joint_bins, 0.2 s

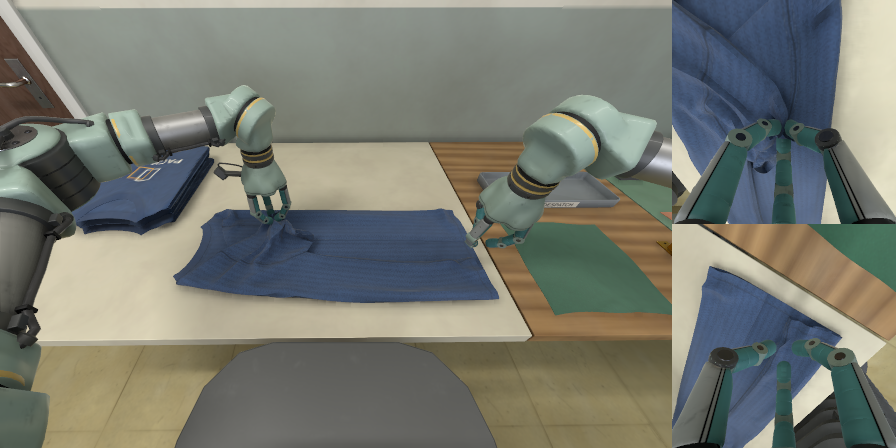R joints 101 60 -92 121 -125 108 26, 453 -292 900, 18 0 -98, -98 0 -18, 22, tips 0 -19 147, 16 10 146, -16 9 147. L joints 97 29 -95 86 -119 107 47, 555 151 863, 0 1 -100, 91 42 0, 3, tips 0 7 148, 8 -6 148, -10 -6 148. Torso joints 247. Base. Head 0 45. Camera 107 -1 1285, 71 0 -71, 0 -100 0

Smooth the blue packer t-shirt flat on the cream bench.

128 128 128 128 128 128 128 38 128 128 128 128 128 128 128 128 128 128 131 128 128 128 128 129 64 128 128 128 128 128 128 128 128 128 128 128 128 128 128 128
